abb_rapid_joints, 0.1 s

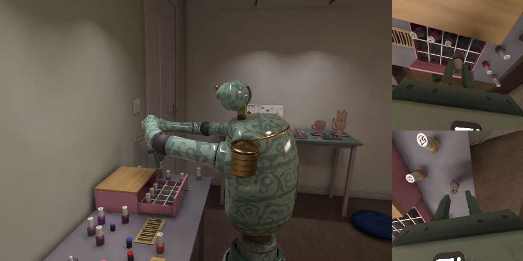R joints 84 48 -68 82 118 -120 -109, 574 -331 114, 0 1 -100, 1 -100 -1, 37. L joints 105 -7 -88 59 143 -121 -70, 499 -79 184, -19 1 -98, 1 -100 -1, 20. Torso joints 252. Base. Camera 97 1113 661, 17 -96 -23, -98 -18 1
T_ROB_R: MoveAbsJ [84.0,48.1,-67.7,82.4,118.0,-119.6,-108.8], vmax, fine, tool0;
T_ROB_R: g_MoveTo 36.6;
T_ROB_L: MoveAbsJ [105.1,-7.5,-87.8,58.9,143.5,-121.0,-70.5], vmax, fine, tool0;
T_ROB_L: g_MoveTo 19.7;
Set_torso [252.1];
Set_base [0.0,0.0,0.0];

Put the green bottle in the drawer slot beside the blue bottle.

T_ROB_R: MoveAbsJ [83.6,48.0,-67.6,82.5,117.4,-119.2,-108.9], vmax, fine, tool0;
T_ROB_L: MoveAbsJ [101.1,-11.2,-87.6,52.3,137.5,-118.8,-75.1], vmax, fine, tool0;
T_ROB_L: g_MoveTo 0.0;
Set_base [-0.1,0.0,0.0];
